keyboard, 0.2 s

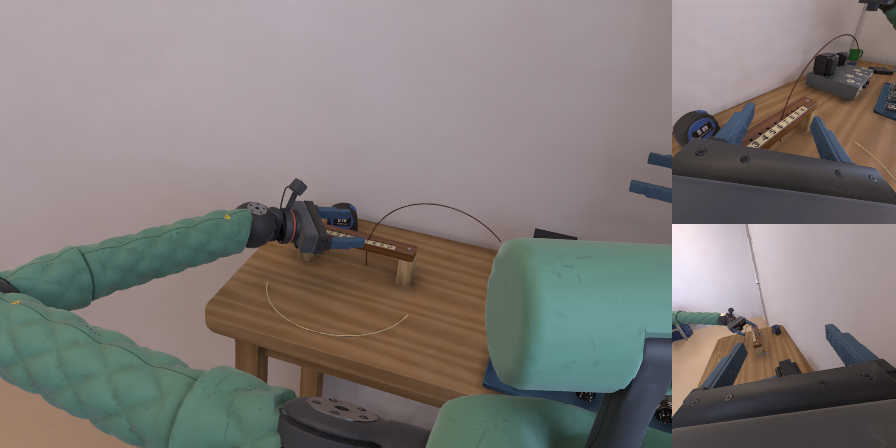R 589 468 1094, -81 7 58, 57 -12 81, 110. L 75 667 1183, 92 17 35, 32 19 -93, 78. Camera 780, 3 49 87, 100 -7 0

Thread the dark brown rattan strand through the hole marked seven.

L> a28 r13 s11 z32
